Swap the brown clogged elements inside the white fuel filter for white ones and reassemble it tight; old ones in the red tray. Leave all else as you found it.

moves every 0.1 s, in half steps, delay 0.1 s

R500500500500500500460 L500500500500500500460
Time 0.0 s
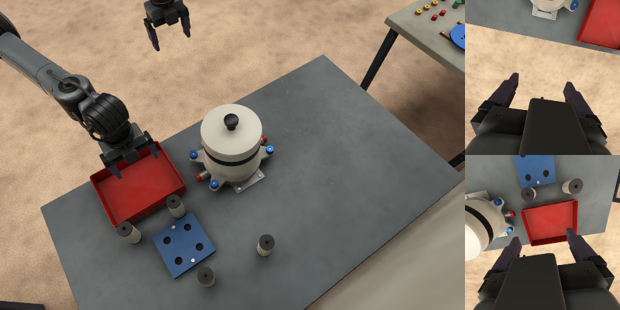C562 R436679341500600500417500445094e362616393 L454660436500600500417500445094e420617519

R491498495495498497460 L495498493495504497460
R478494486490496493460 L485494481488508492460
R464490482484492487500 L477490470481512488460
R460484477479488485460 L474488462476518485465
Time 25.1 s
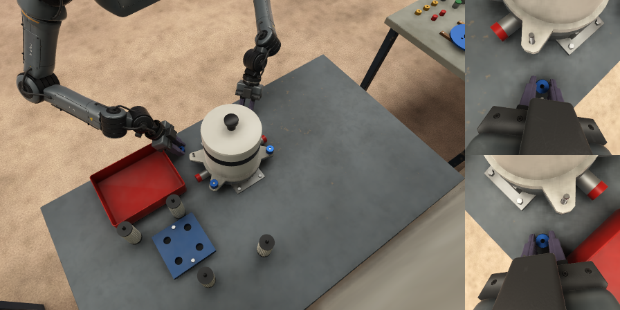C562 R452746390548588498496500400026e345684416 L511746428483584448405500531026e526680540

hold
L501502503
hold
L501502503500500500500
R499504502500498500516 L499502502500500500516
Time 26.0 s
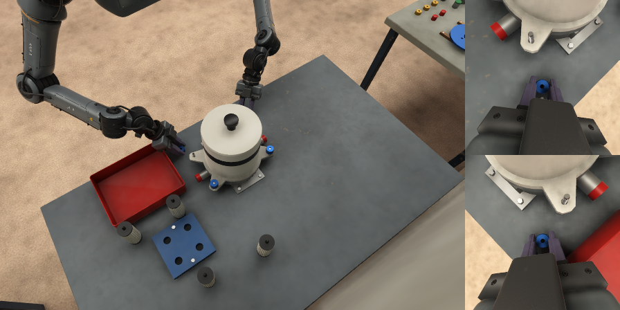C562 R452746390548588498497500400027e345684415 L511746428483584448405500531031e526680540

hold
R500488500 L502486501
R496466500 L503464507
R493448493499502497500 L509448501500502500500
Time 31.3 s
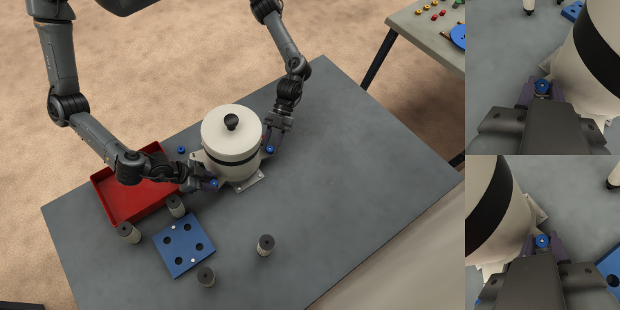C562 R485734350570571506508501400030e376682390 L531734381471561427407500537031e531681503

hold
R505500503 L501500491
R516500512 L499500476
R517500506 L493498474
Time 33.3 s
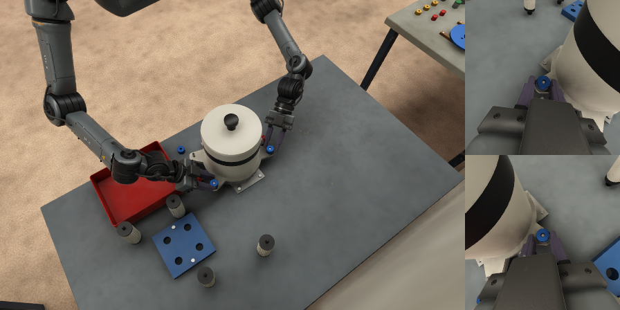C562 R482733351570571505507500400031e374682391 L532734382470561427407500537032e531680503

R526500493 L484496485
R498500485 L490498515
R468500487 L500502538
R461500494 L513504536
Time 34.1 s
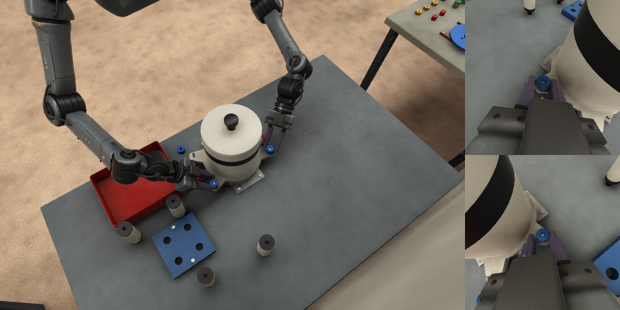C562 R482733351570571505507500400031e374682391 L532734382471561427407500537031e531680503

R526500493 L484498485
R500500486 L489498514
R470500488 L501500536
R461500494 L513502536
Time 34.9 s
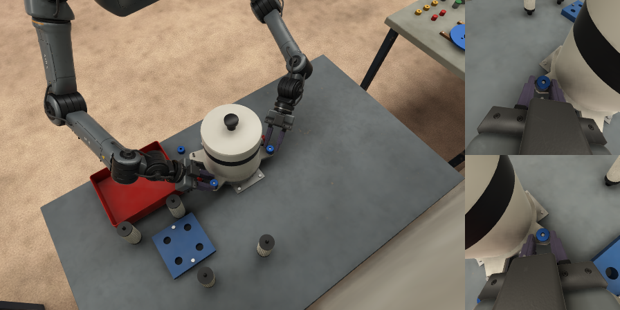C562 R482733351570571505506500400031e374682392 L532733382470561427407500537032e531680503

R526500493 L484496485
R498502485 L490498515
R468500487 L502502539
R461500494 L513504536
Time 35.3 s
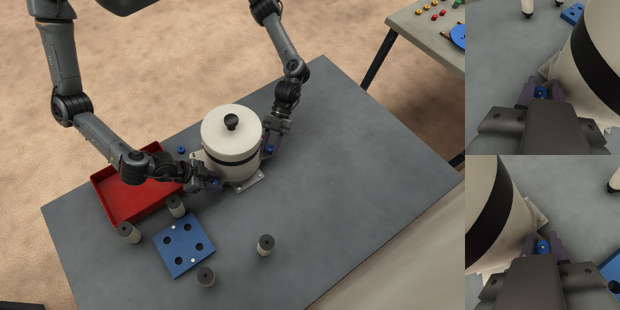C562 R487733350570571506508501400031e379682390 L530733379471561426407500537032e530681501

R474500507 L515504514
R500498514 L510500485
R530500512 L500498462
R539500506 L487498464
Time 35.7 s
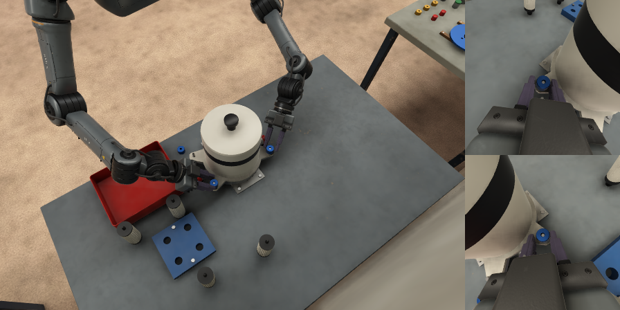C562 R482733351570571505507500400031e374682392 L532733382470561427407500537032e531680503

R526500493 L484498485
R500500486 L489498514
R468500487 L500502538
R461500494 L513502536
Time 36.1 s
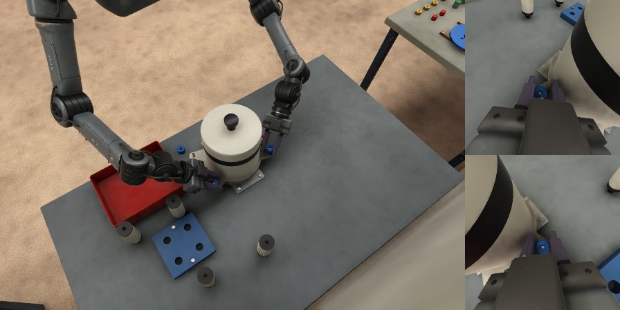C562 R487733350570571506508501400031e379682390 L530733379471561426407500537032e530681501

R472500506 L516502515
R500498514 L511502486
R532500513 L499498464
R540500504 L487498464
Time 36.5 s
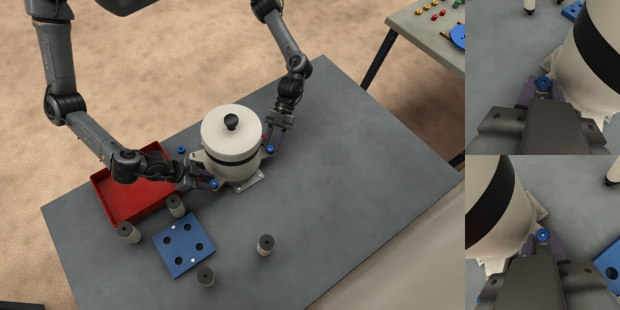C562 R482733351570571505507500400031e374682391 L532733382470561427407500537032e531680503

R526500493 L484496485
R498500485 L489498514
R468500487 L500502538
R461500494 L513504536
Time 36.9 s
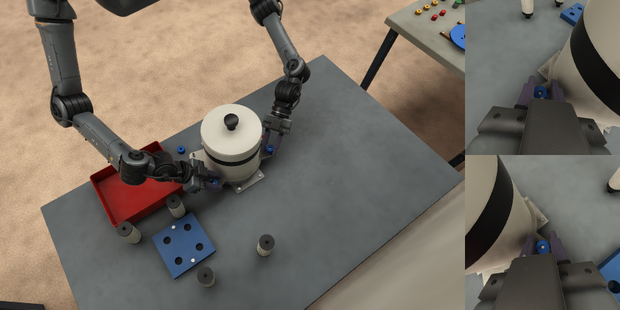C562 R487733350570571506508501400031e379682390 L530733379471561426407500537032e530681501

R474500507 L516504515
R500500514 L511502486
R530500512 L499498464
R539500506 L487498464
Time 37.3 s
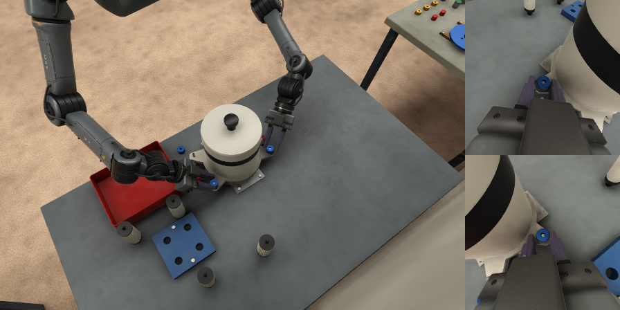C562 R482733351570571505507500400031e374682391 L532733382470561427407500537032e531680503

R526500493 L484496485
R498500485 L489498514
R470500488 L500502538
R461500494 L513504536
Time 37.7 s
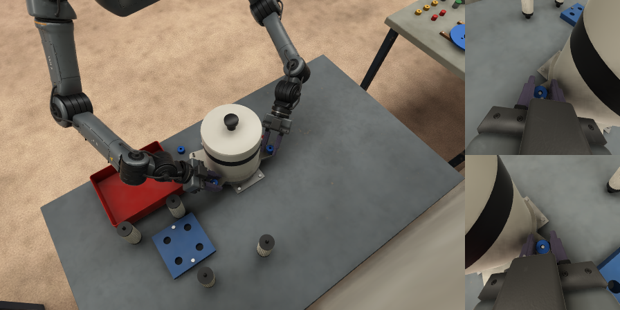C562 R487733350570571506508501400031e378682390 L530733379471561426407500537032e530681501

R472498506 L516504515
R500498514 L511502486
R532500513 L498496461
R539500506 L487498464
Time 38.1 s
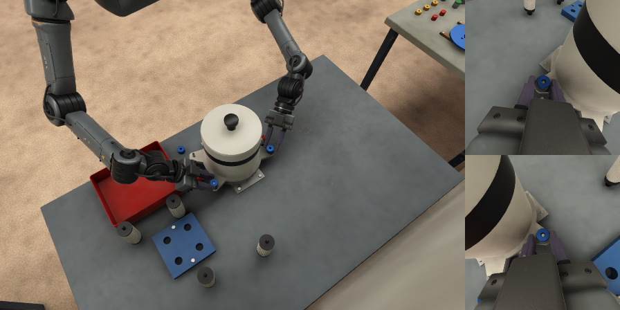C562 R482733351570571505507500400031e374682391 L532733382470561427407500537032e531680503

R526500493 L484496485
R498500485 L489498514
R470500488 L503502537
R461500494 L513502536
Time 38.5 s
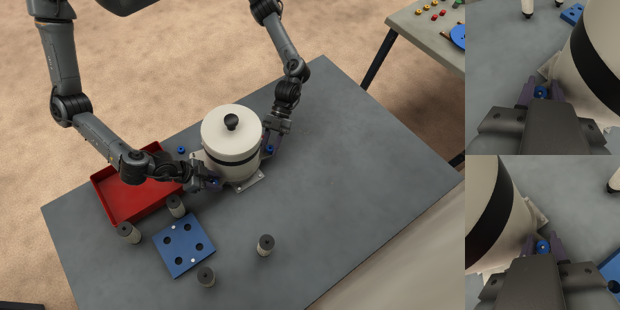C562 R487733350570571506508501400031e378682390 L530732379471561426407500537032e530681501

R472500506 L516502515
R500500514 L511502486
R532500513 L499498464
R539500506 L487498464
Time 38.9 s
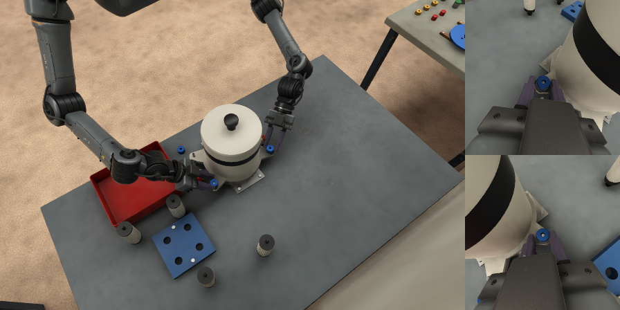C562 R482733351570571505507500400031e374682391 L532733382470561427407500537032e531680503

R526500493 L482498484
R497500486 L489500517
R470500488 L502502539
R463500488 L507502538
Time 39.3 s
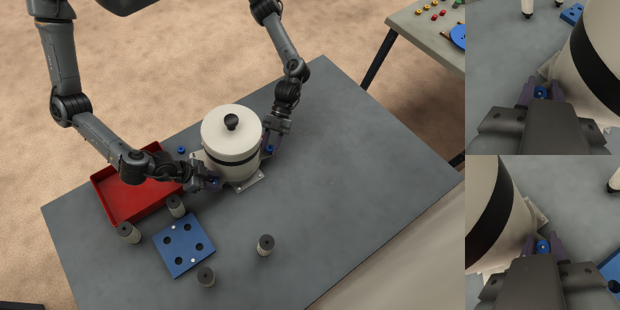C562 R487733350570571506508501400031e378682390 L530732379471561427407500537032e530680501

L500502519
R489498491
hold
hold
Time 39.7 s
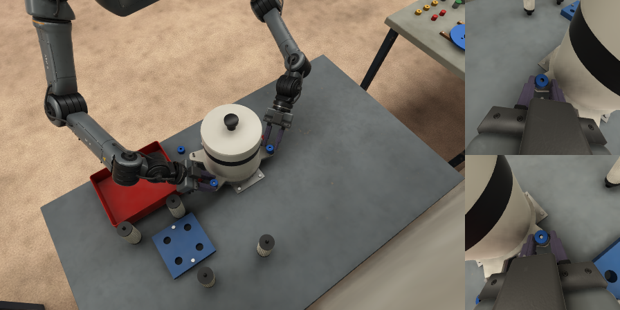C562 R483733350570571506508501400031e375681390 L531733384472561426407501536031e531681506

R506498499e508506505 L495502490
R512498503 L497502482
R512498503 L498500485
L502498494
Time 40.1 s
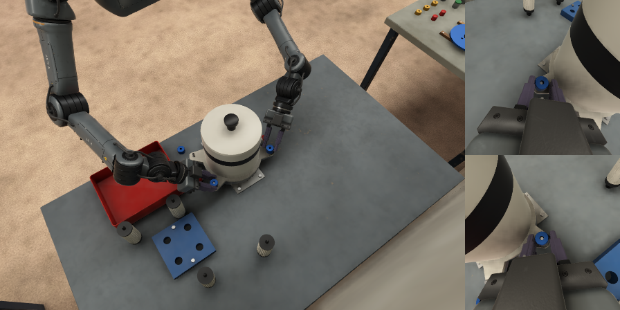C562 R484733350570571506507501400030e376682391 L531733382471561427407500537031e531681504

R501500503 L502500501
hold
hold
hold
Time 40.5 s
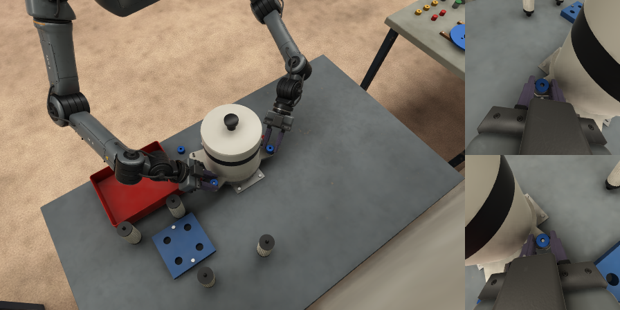C562 R484733350570571505507500400030e376682391 L531733381471561427407500537031e531680503

hold
L501500498
hold
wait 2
R510500506
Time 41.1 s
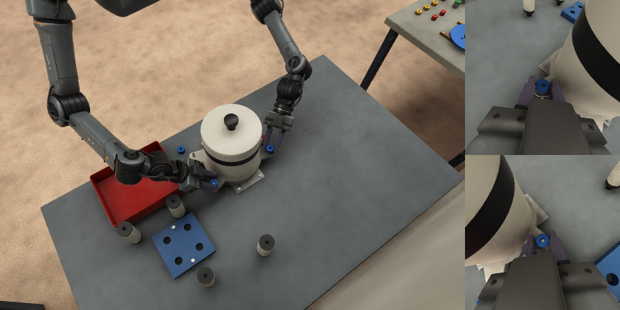C562 R484733350570571505507500400030e376682391 L531733381471561427407500537031e531680503

R520500510
R517500499
R506502487
R482500484
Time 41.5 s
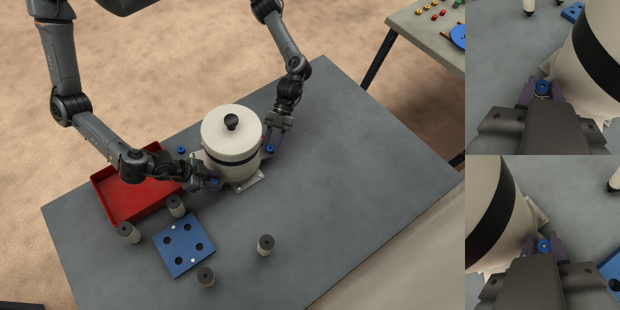C562 R487733350570571505507500400030e378682391 L531733381471561427407500537031e531680503

R461500490
R467500500
R488498511
R518498516
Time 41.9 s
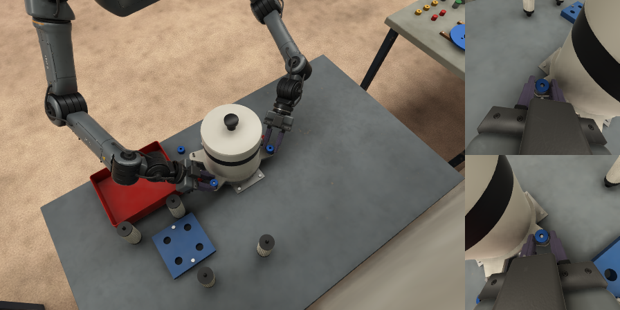C562 R482733350570571505507501400030e375682391 L531733381471561427407500537031e531680503

R539500510
R532500499
R510502488
R482500484
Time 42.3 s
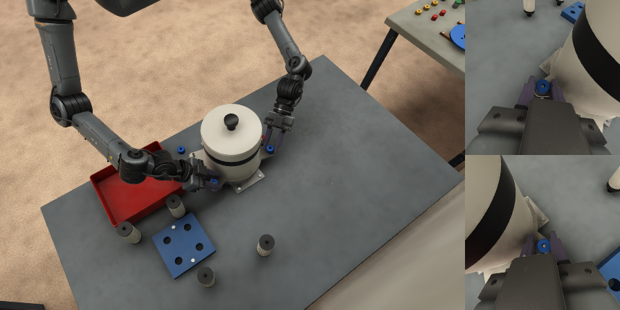C562 R487733350570571505507500400030e378682391 L532733381471562427407500537031e531680503

R461500490
R467500500
R488498511
R518500516
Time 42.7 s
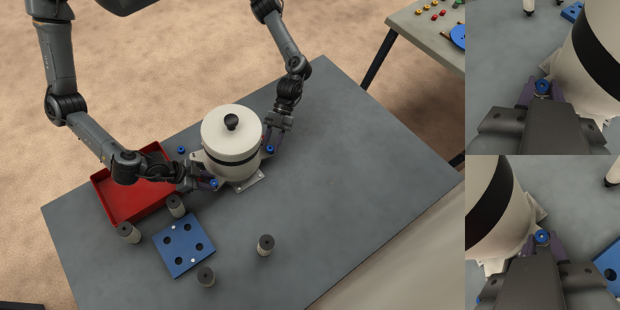C562 R482733350570571505507501400030e375682391 L531733381471561427407500537031e531680503

R539500510
R533500500
R512500489
R482500484
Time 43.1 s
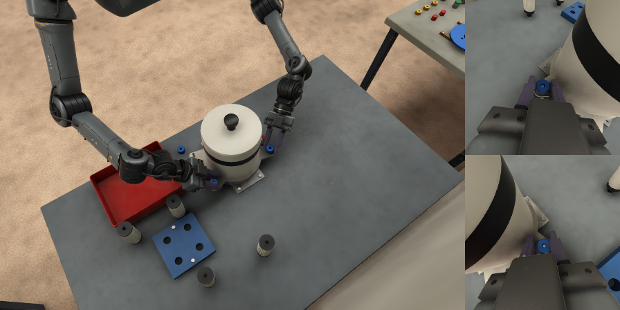C562 R487733350570571505507500400030e378682391 L532733381471562427407500537031e531680503

R461500490
R467500500
R487500513
R518500516
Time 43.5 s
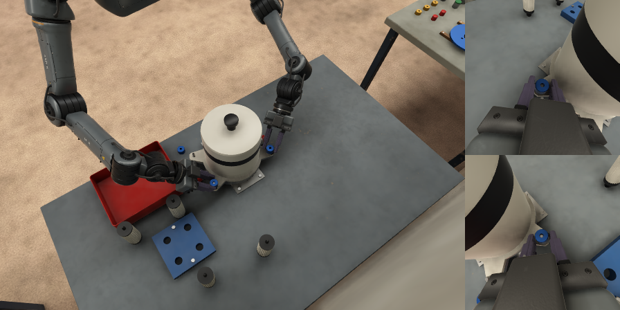C562 R482733350570571505507500400030e374682390 L531733381471561427407500537031e531680503

R539500510
R533502497
R509502486
R479500484
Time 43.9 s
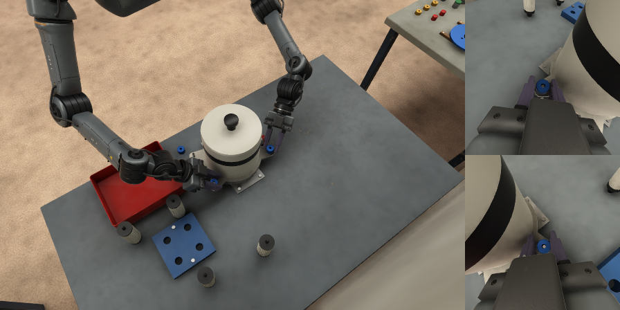C562 R488733350570571505507500400030e378682390 L532733381471562427407500537031e531680503

R464500489
R481500497
R505500503
R513498506
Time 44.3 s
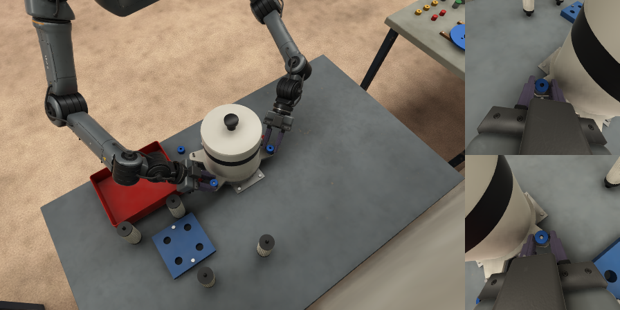C562 R483733350570571506507501400030e375682390 L531733381471561427407500537031e531680503

hold
hold
hold
R501500498500500500469 L500500500500500500469
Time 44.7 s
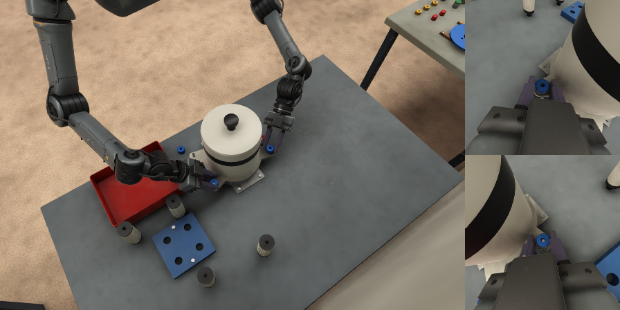C562 R484733350570571505507501400030e376682390 L531733381471561427407500537031e531680503

hold
R500500500
hold
hold
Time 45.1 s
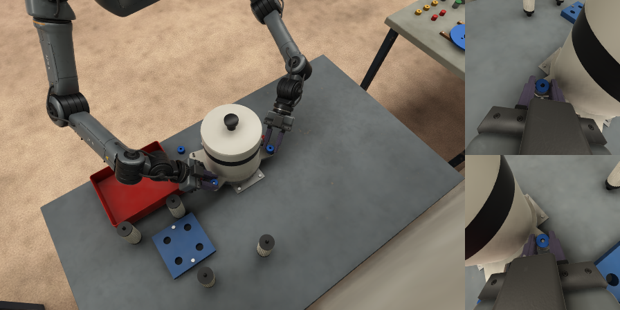C562 R485733350570571505507501400026e376682390 L531733381471561427407500537027e531680503

hold
R500500500500498500500 L502500501500498500500
R500500500500484500500 L502500501500484500500
R498500499498472499500 L502498501500472500500
R498496499498480499500 L502494501500476500500
